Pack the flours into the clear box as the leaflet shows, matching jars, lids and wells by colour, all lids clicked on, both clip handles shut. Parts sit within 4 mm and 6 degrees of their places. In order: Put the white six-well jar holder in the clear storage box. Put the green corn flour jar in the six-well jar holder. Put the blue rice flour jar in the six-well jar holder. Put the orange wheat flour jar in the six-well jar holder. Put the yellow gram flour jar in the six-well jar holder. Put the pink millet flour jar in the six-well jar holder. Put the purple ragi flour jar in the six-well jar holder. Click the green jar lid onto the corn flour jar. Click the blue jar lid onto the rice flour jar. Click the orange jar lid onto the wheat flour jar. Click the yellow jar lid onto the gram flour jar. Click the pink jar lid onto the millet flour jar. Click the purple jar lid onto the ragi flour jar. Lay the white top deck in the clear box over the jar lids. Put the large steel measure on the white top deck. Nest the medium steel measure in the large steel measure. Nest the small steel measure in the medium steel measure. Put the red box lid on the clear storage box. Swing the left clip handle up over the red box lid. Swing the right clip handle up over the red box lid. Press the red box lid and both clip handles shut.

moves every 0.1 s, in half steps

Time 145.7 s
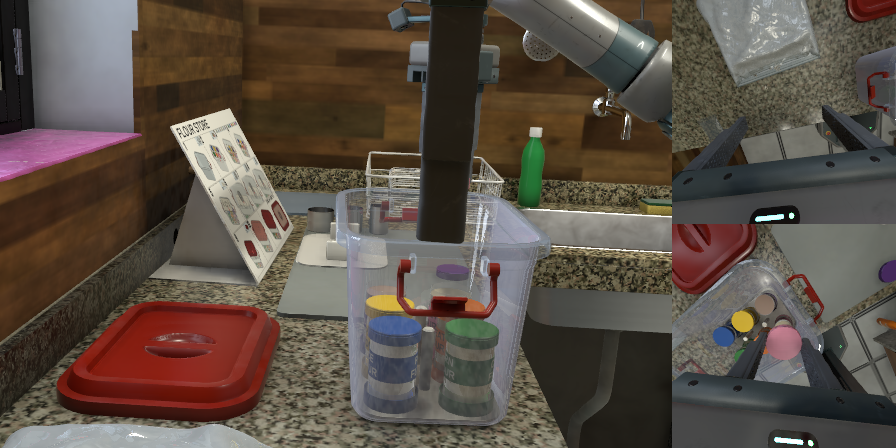C513 R536537483500600500570500572058e556458565 L517521362500600500514500599128e591483331

R504498505
hold
hold
hold
R508518497504500501500
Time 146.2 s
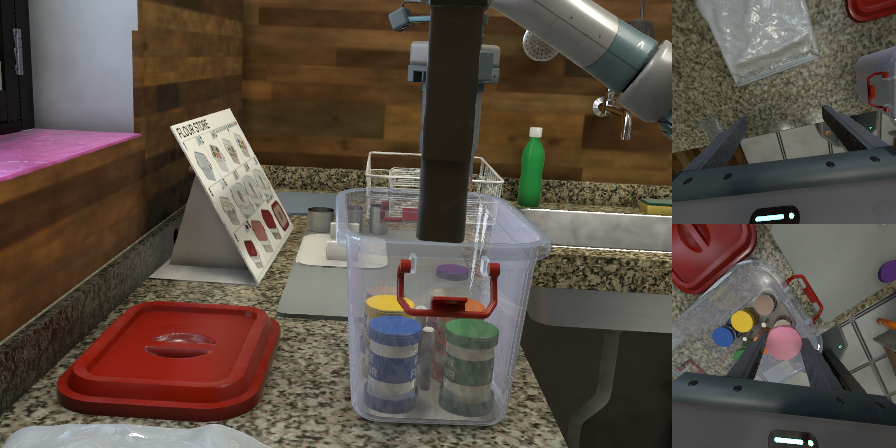C513 R536537483500600500570500572058e556458566 L517521362500600500514500599128e591483331

R513540493511500500500
R519568489517500500500
R523582486520500502500e479518429
R520590485520500502500e477526421
